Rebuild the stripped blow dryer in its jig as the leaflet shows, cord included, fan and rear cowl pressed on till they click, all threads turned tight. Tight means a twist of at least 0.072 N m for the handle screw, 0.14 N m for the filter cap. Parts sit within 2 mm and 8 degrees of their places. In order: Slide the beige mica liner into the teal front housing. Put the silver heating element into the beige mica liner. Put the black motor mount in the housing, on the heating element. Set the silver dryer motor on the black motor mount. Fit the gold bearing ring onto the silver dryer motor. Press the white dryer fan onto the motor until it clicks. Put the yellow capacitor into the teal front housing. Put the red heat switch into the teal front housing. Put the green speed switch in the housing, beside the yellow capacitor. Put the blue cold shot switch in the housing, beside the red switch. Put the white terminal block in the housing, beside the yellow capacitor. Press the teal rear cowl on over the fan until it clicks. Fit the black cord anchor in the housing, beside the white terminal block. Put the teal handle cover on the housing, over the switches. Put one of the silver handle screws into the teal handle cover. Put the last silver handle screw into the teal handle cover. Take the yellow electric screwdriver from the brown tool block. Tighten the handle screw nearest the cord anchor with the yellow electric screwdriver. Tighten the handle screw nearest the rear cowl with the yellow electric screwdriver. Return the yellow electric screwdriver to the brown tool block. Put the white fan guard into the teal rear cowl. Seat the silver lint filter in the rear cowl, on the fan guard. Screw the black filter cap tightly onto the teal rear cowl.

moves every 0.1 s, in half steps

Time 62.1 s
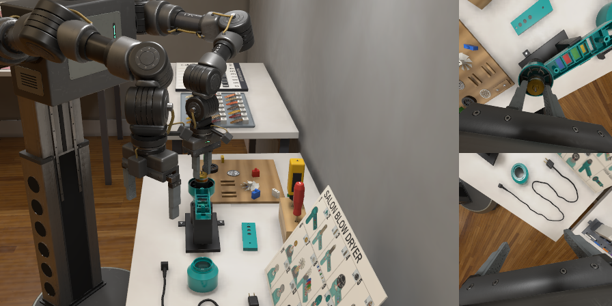C526 R466642483500600500580500440110e413561518 L486684598500600501431500428033e509587646

hold
hold
L500500500500500500510
hold
hold
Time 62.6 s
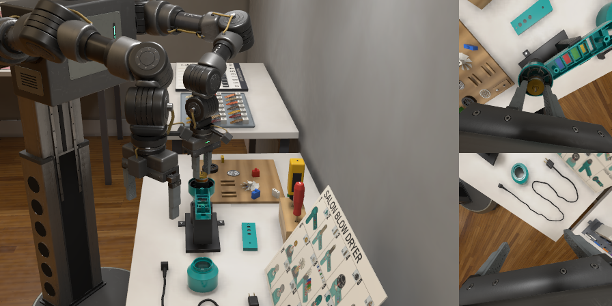C526 R466642483500600500580500440110e414561518 L486684598500600501431500428039e509587646

hold
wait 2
L501488504
L505464509
L518462527500498500500
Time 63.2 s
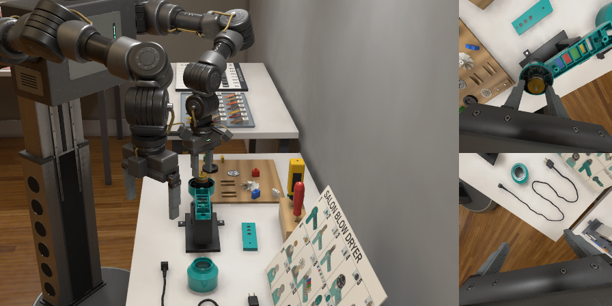C526 R466642483500600500580500440110e413561518 L486681599500600501431500428043e510585647

L538482554500494500500
L554510580500492500493
L562526590500492500500
L562534590500492500500
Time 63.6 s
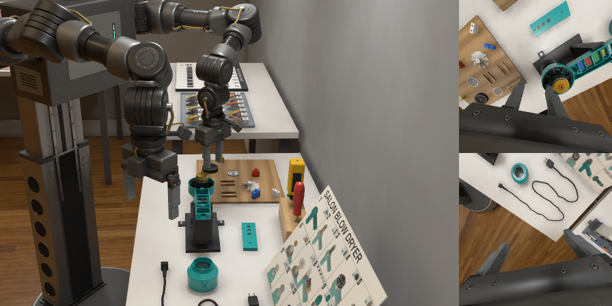C526 R466642483500600500580500440110e413561518 L495681612500600501434500425035e517584661

L561534587500492500497e532512589
L561532587500492500500
L559532587500492500500
L559532589500492500500
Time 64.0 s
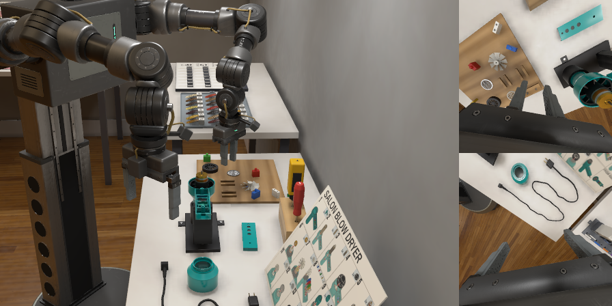C526 R466642483500600500580500440110e413561518 L507687629499600501438500421032e522587679

L561534589500492500500
L561536589499492498500
L558538585499492498500e503514580
L553548577500494500500
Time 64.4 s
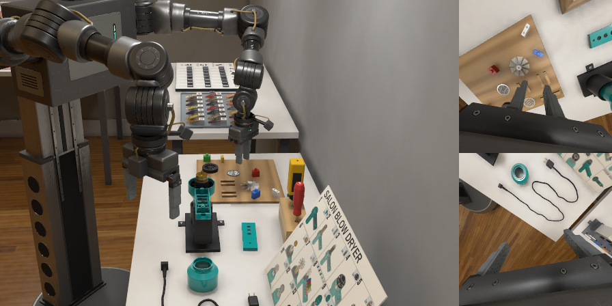C526 R466642483500600500580500440110e413561518 L519695646500600500443500418032e524591696

L543568561500496500500
L529576541500496500500
L514570521
L505548507
